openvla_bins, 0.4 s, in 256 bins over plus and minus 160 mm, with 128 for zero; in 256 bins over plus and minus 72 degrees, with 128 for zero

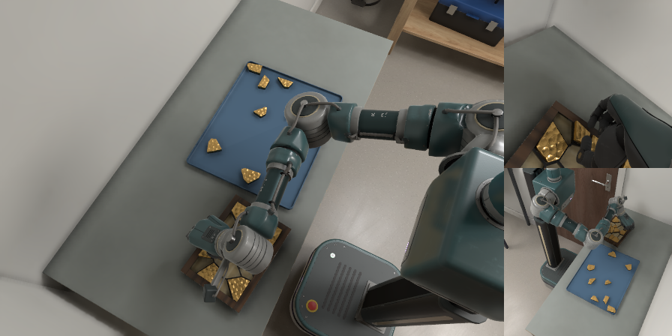R -104 193 855, 0 42 91, -84 -49 22, 6, tips 18 32 105, 18 60 106, 6 45 64, -10 42 57, -21 41 52. Base. Camera 1759, 0 -42 -91

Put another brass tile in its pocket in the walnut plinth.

128 128 128 128 128 128 0 128 131 129 128 125 129 128 128 136 128 126 135 128 126 134 128 128 128
